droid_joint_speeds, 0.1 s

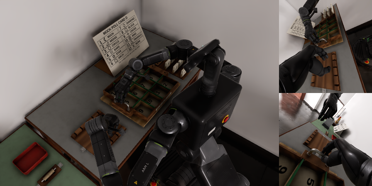R joints 86 10 -89 84 115 -43 -44, 410 177 111, -5 28 -96, -21 94 28, 8, tips 15 34 125, 24 58 126, 7 58 125, -10 43 56, -22 42 51. L joints 103 113 -89 134 116 -68 -38, 256 348 165, 0 0 -100, -54 84 0, 30, tips 15 -25 124, 24 -70 125, 7 -69 125, -10 -41 66, -22 -39 60. Torso joints 253. Base. Camera -261 634 1150, 48 -42 -77, -66 -75 1

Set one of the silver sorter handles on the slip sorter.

[0.00, 0.00, 0.00, 0.00, 0.00, 0.00, 0.00, 0.89, 0.000, 0.000, 0.000, 0.001, 0.013, 0.001, 0.002, 0.013, 0.001, 0.000, 0.000, 0.000, 0.000, 0.000, 0.000, 0.00, 0.00, 0.00, 0.00, 0.00, 0.00, 0.00, 0.69, 0.000, 0.000, 0.000, 0.000, 0.000, 0.000, 0.000, 0.000, 0.000, 0.000, 0.000, 0.000, 0.000, 0.000, 0.000, 0.000, 0.000, 0.000, 0.00]
